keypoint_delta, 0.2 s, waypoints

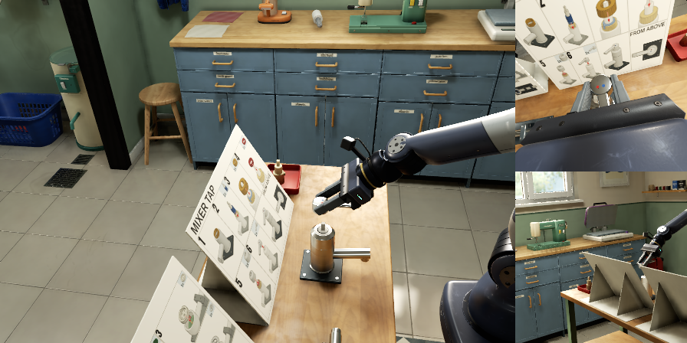R 107 663 804, -75 65 14, 17 0 98, 37. Camera 1649, -3 58 82, 100 6 0

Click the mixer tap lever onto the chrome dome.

R503509477507500535494500463
